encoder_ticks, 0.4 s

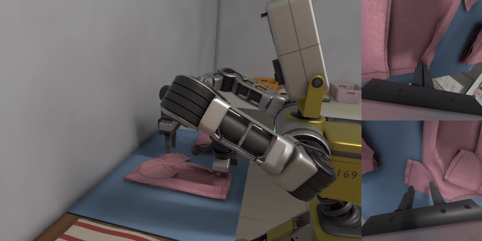R joints 109 26 -105 90 -75 88 -119, 472 -111 54, 0 -7 -100, 1 100 -7, 38. L joints 125 21 -118 136 -86 31 -69, 252 -31 26, -1 -48 -88, 0 -88 48, 2. Torso joints 229. Base. Camera 148 797 492, 28 -90 -32, -95 -31 2
3285,2346,856,3069,1190,3044,695,38,3470,2289,702,3598,1069,2396,1259,2,229,0,0,2048

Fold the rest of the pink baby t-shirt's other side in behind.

3263,2410,859,3102,1182,3009,668,38,3470,2288,702,3598,1069,2396,1259,3,229,0,0,2048
